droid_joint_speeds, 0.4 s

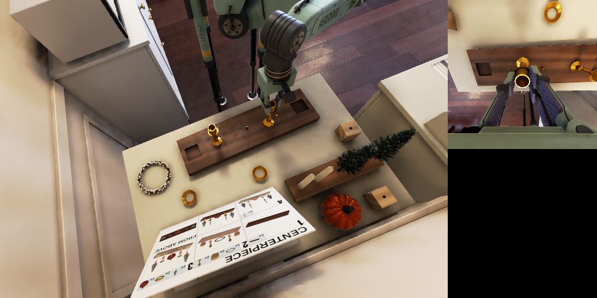R joints -76 106 65 122 -116 -101 114, 581 65 189, 1 0 -100, 23 -97 0, 26. Torso joints 618. Base. Camera 932 -61 754, -37 -6 -93, 12 99 -12

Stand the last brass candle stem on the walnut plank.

[-0.43, -0.04, -0.03, 0.25, -0.02, 0.07, -0.21, 0.86, -0.001, 0.000, 0.000, 0.000]
